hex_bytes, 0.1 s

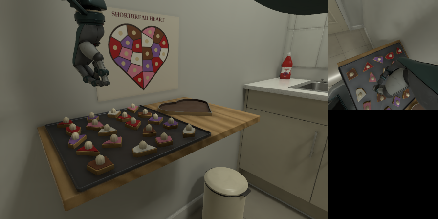R -148 73 442, 52 80 -30, -70 60 39, 0, tips 20 29 124, 20 43 118, 5 40 64. Base. Camera 234, 0 30 96, 100 1 0

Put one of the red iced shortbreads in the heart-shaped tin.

80282A838800800800FFF800800800800800800800800800800800800
